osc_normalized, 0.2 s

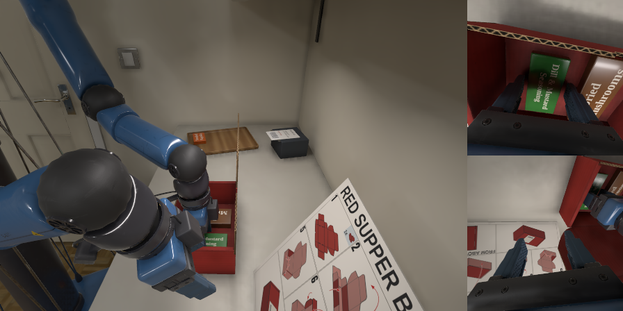R 577 -265 172, 33 32 -89, -40 90 17, 64. L 540 -87 23, 7 1 -100, -7 100 0, 68. Base. Camera 657 -509 518, -9 86 -51, 100 10 -1

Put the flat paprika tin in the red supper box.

[0.000, 0.000, 0.000, 0.000, 0.000, 0.000, -0.37, 0.002, -0.006, 0.071, 0.000, 0.000, 0.000, -0.45, 0.000, 0.000, 0.000]
